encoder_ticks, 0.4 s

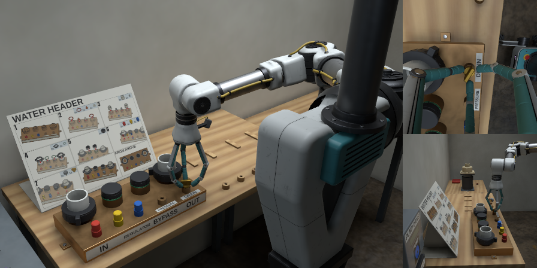R joints 84 42 -99 115 79 -80 -77, 519 -130 82, 0 0 -100, -88 48 0, 28, tips 0 -19 199, 18 10 199, -18 11 199. Torso joints 414. Base. Camera -284 510 787, 67 -58 -47, -65 -76 1
3000,2527,924,3360,2948,1135,1176,28,0,-19,199,18,10,199,-18,11,199,414,0,0,2048

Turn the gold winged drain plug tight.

3000,2527,924,3360,2948,1135,1176,16,0,-12,199,14,8,199,-14,8,199,414,0,0,2048
